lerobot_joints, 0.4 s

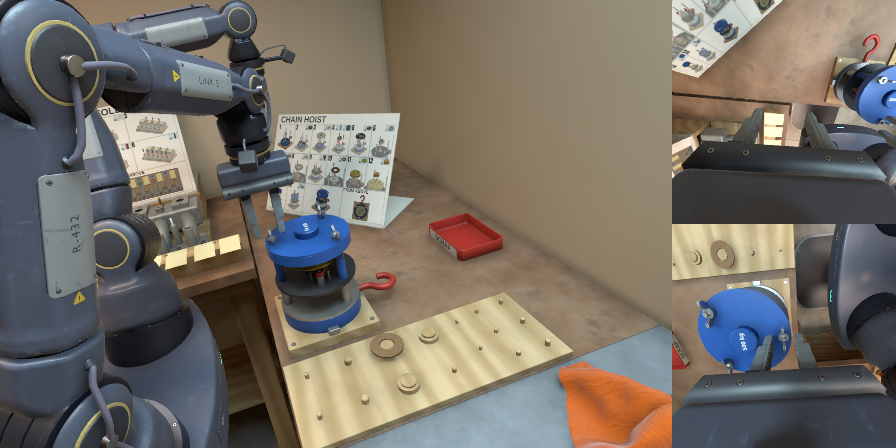R joints -54 31 -1 92 -12 74 148, 321 86 219, 0 0 -100, -100 0 0, 30. L joints -7 0 -11 87 -20 92 -5, 370 347 314, 0 0 -100, 1 -100 0, 62. Torso joints 458. Base. Camera 300 -563 525, 18 87 -45, 95 -28 -16
{"right_j1.pos": -54.0, "right_j2.pos": 30.8, "right_j3.pos": -1.1, "right_j4.pos": 92.0, "right_j5.pos": -11.6, "right_j6.pos": 73.7, "right_j7.pos": 147.8, "right_grip.pos": 27, "left_j1.pos": -6.7, "left_j2.pos": -0.4, "left_j3.pos": -10.7, "left_j4.pos": 86.7, "left_j5.pos": -20.2, "left_j6.pos": 91.8, "left_j7.pos": -4.6, "left_grip.pos": 56, "t1.pos": 458.1, "forward.pos": 0.0, "left.pos": 0.0, "turn_left.pos": 0.0}

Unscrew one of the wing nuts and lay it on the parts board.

{"right_j1.pos": -53.8, "right_j2.pos": 31.3, "right_j3.pos": -1.4, "right_j4.pos": 94.5, "right_j5.pos": -11.8, "right_j6.pos": 70.3, "right_j7.pos": 148.0, "right_grip.pos": 0, "left_j1.pos": -6.7, "left_j2.pos": -0.4, "left_j3.pos": -10.7, "left_j4.pos": 86.8, "left_j5.pos": -20.2, "left_j6.pos": 91.8, "left_j7.pos": -4.6, "left_grip.pos": 56, "t1.pos": 458.1, "forward.pos": 0.1, "left.pos": 0.0, "turn_left.pos": 0.0}
